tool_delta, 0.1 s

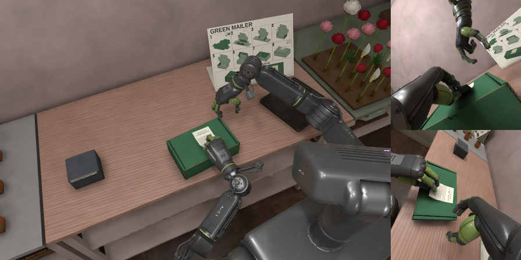R 85 830 707, 18 98 0, -98 18 -2, 50, tips 15 14 124, 24 79 125, 6 79 125, -10 40 66, -22 39 60. L 13 882 596, -37 61 70, 29 79 -54, 0, tips 15 -42 124, 24 -53 125, 6 -55 124, -10 -42 56, -22 -42 51. Base. Camera 1806, -5 80 60, 100 6 0

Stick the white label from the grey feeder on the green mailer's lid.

R500500500500500500501t500500500i500501500m500500500r500500500l500500500 L500500500500500500500t500493498i498504499m500503498r500500500l500500500 B500500500
